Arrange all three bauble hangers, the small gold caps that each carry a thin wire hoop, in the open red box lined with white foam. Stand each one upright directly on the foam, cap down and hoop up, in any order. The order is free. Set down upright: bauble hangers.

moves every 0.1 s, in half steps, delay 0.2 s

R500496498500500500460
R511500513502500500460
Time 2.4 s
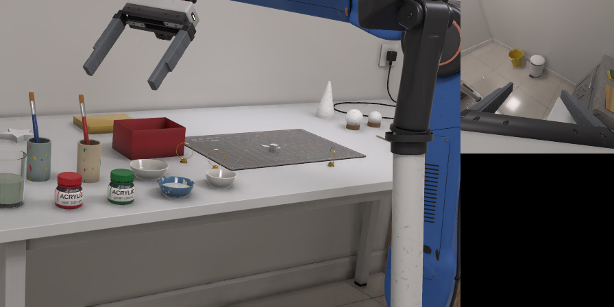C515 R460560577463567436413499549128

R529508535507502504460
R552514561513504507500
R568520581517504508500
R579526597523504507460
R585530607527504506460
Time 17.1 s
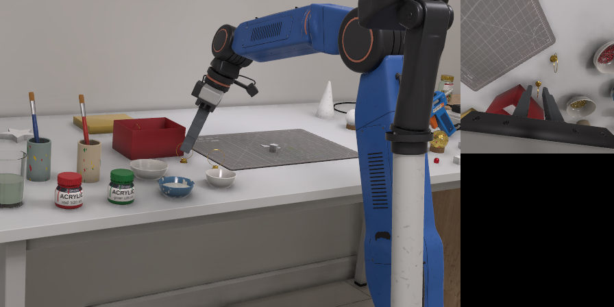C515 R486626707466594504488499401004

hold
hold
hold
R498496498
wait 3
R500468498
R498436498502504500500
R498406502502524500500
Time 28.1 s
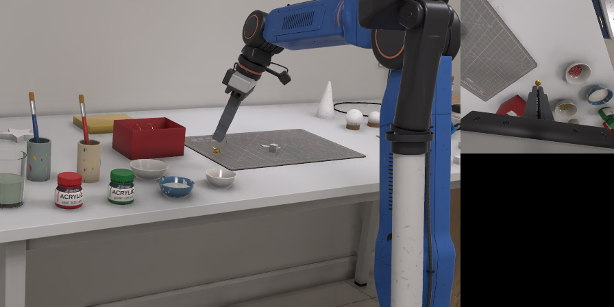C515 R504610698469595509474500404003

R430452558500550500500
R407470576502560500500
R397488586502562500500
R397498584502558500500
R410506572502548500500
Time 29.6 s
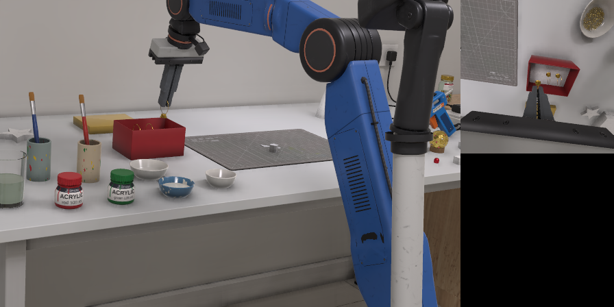C515 R469603728482595527416500446003

R502496498
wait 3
R497520497500502500500
R495546497
R495562497
R499558496
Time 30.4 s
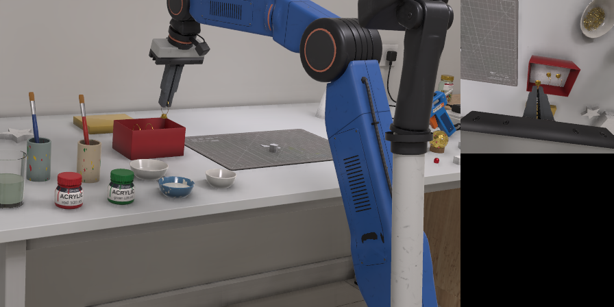C515 R469606728483595527415500447003

R501550496
R500536498
R500516498
R500502498
hold
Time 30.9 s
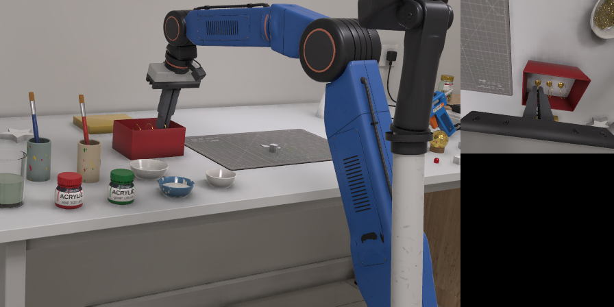C515 R469620728483595527415500447003

hold
R500496498500500500513
hold
hold
hold
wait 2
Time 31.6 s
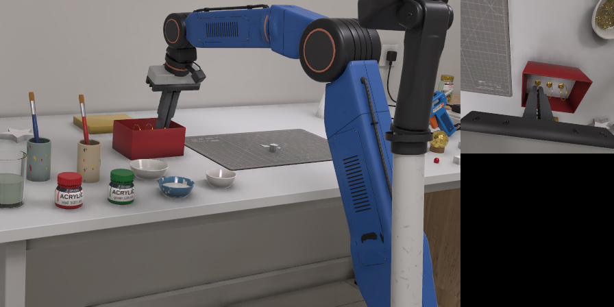C515 R469620728483595527415500447016

R500492498
R501464496
R504432491500500500534
R507402485
R511392480
R513392476
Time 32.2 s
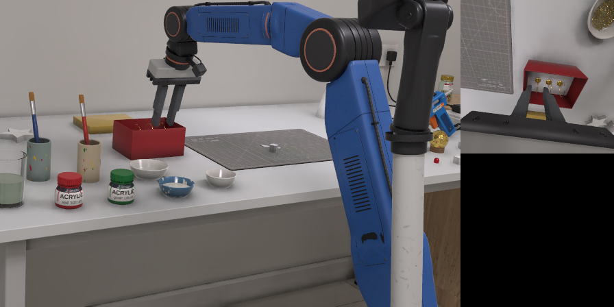C515 R469611727483595527415500447050

R513402476
R513424480
R509446486
R504470491
hold
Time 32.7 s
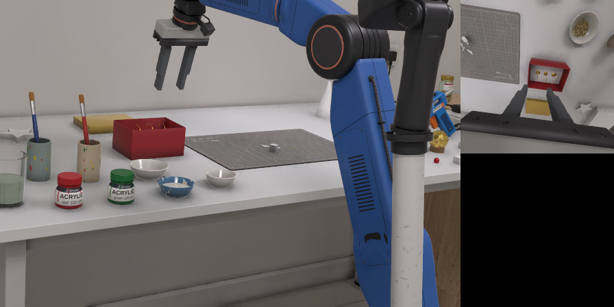C515 R472588722482595527416500447050

R500496498
hold
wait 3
R498496498
hold
hold
